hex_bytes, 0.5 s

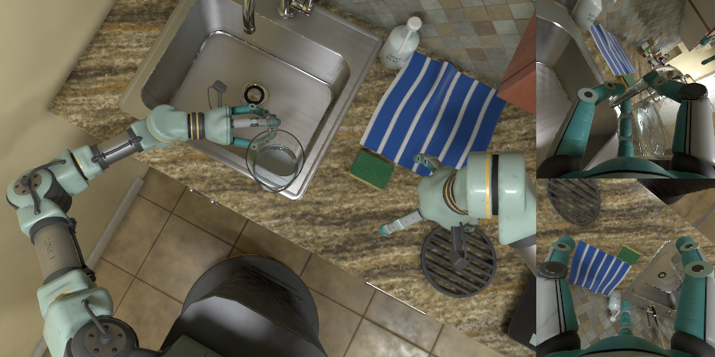R 266 729 70, 0 100 0, -88 0 47, 142, tips 0 -82 147, 71 41 147, -71 41 147. L 1 914 268, 99 16 7, 17 -97 -19, 30, tips 0 41 146, 9 -3 144, -17 -9 146. Camera 1042, -1 99 16, 100 1 0

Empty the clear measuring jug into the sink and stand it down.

800800800800800800000800800800800800800800800800BC26B747B8B7B6E77CCA8800800800800800800800800800
